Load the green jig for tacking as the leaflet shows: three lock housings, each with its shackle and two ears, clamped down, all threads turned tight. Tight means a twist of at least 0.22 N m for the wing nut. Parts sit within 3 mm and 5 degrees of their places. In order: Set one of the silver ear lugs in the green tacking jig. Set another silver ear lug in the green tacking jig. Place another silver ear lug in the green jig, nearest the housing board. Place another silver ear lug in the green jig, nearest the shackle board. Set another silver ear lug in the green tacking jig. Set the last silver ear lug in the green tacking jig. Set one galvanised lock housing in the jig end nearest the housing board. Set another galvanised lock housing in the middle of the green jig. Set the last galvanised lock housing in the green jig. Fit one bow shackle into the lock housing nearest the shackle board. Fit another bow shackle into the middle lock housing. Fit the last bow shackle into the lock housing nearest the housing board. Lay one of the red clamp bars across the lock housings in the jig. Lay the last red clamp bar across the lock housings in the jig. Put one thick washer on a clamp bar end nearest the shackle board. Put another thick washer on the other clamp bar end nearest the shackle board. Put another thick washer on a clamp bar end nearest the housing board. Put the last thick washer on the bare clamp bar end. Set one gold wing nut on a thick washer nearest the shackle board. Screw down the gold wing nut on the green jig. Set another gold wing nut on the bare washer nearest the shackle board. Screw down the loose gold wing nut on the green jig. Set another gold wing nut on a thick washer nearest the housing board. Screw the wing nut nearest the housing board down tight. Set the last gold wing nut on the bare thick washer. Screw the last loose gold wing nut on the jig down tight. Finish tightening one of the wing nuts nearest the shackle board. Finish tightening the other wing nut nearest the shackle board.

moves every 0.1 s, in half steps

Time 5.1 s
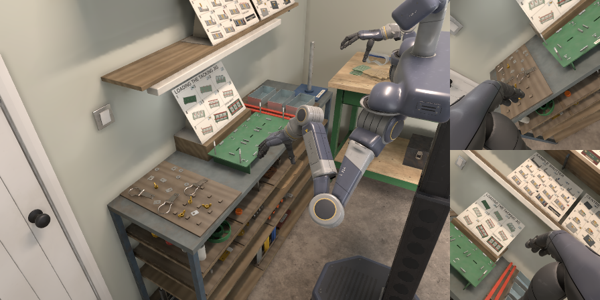C535 R639644632454587516417451528096t515488623i521606624m504606625r487607622l472604602e701682594 L536690505500600500583500445096t515512623i521394624m504394625r487393622l472396602e560682425

hold
hold
hold
R503498497
R503498495
R503498495
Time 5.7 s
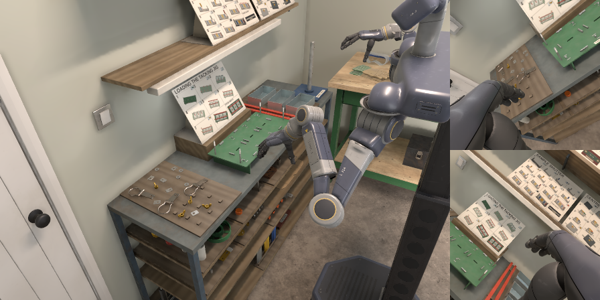C535 R639644632454587516417451528096t515488623i521606624m504606625r487607622l472604602e702682593 L536690505500600500583500445096t515512623i521394624m504394625r487393622l472396602e560682425

hold
hold
L499488486
L494476471501500502500
L491462454504504505500
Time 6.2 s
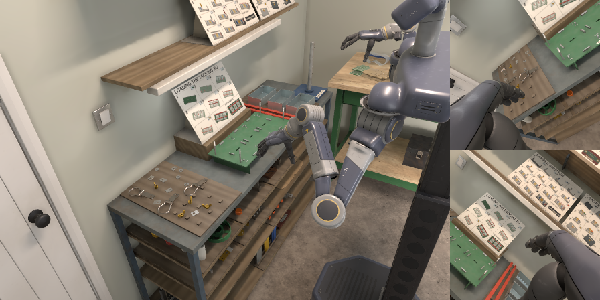C535 R639644632454587516417451528096t515488623i521606624m504606625r487607622l472604602e702682593 L535687502499600501583501444096t515512623i521394624m504394625r487393622l472396602e561681423

L486450439506506511500
L485440427510508515500
L484436423514512517500
L484436420516514520500
L483434419518514522500e566532496
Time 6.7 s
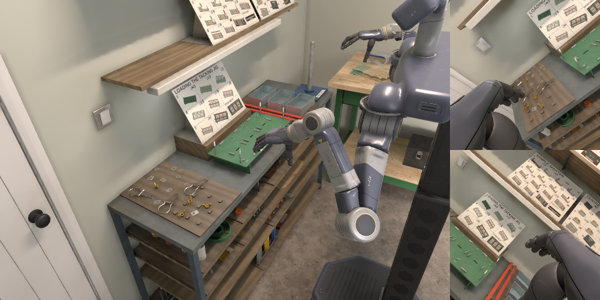C535 R639644631454587516417451528096t515488623i521606624m504606625r487607622l472604602e702682593 L530670482484598513576521438096t515512623i521394624m504394625r487393622l472396602e577683412

L481434420518514522500e539542523
L481436420519516520500e515534529
L481438420518514519500e503514516
L481438420515512516500
L484442426513510513500
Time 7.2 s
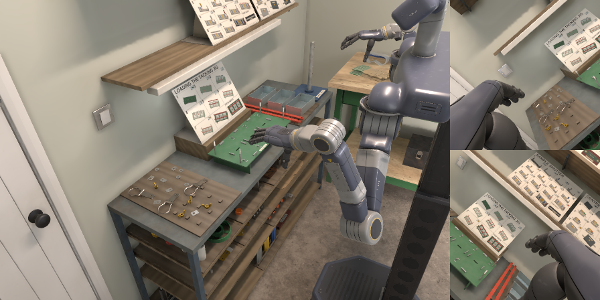C535 R639644632454587516417451528096t515488623i521606624m504606625r487607622l472604602e702682594 L524652462470590532562544434096t515512623i521394624m504394625r487393622l472396602e582688416

L485448435510508510500
L488458450505504506500
L491470466
L496486483500500500500
hold
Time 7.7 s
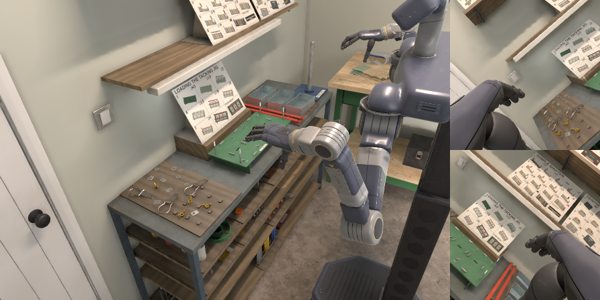C535 R639644631454587516417451528096t515488623i521606624m504606625r487607622l472604602e702682593 L521644452468588536558548434096t515512623i521394624m504394625r487393622l472396602e580682411

hold
hold
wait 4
R502502499 L503502497
R502512499e501510502 L503510497e503512497
R502524499e503522503 L502524499e500524497
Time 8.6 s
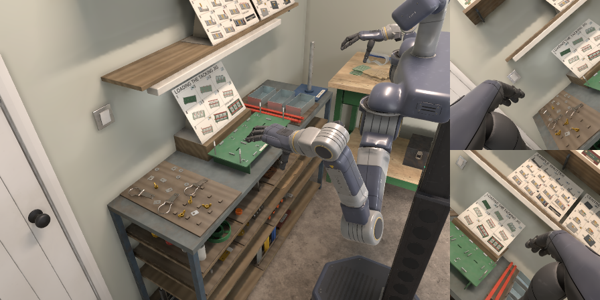C535 R639645631454587516417451528096t515488623i521606624m504606625r487607622l472604602e702683593 L521645452468588536558548434096t515512623i521394624m504394625r487393622l472396602e580683411

R502536499e503534503 L503536500e499536498
R502544499e499544498 L502544499e501546502
R502554499e495552494 L502554499e505552506
R502552499e496550495 L502552499e505552506
R503546497e499544498 L502544499e501546502
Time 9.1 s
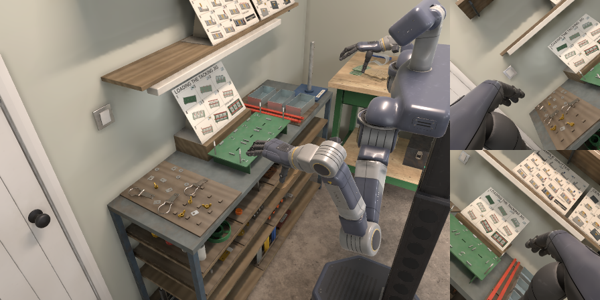C535 R639658631454587516417451528096t515488623i521606624m504606625r487607622l472604602e701696592 L521658452468588536558548434096t515512623i521394624m504394625r487393622l472396602e581696411

R504540499e501540502 L502540499e500542500
R503540500e500538503 L502540499e500540500
R502540499e500538503 L502540499e500540500
R502540499e501540502 L502540499e500540500
R502538499e503538503 L502538499e499540498
